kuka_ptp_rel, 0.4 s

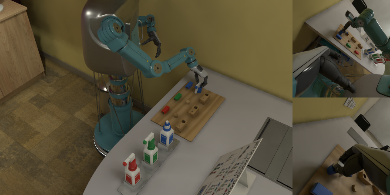R joints 45 -2 -63 66 -2 -84 85, 526 -22 71, 0 1 -100, 89 -46 0, 10, tips 15 35 124, 21 59 126, 4 59 125. L joints -35 12 15 134 76 -82 35, 190 133 183, -32 -92 -22, -80 14 58, 96, tips 15 12 123, 21 -106 124, 4 -106 125. Torso joints 367. Base. Camera 428 -1448 1281, -12 71 -69, 99 16 -1

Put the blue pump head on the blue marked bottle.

R: PTP_REL {A1 0.89, A2 1.42, A3 1.52, A4 6.32, A5 0.94, A6 -5.42, A7 -2.10}
R: GRIP(0.0)
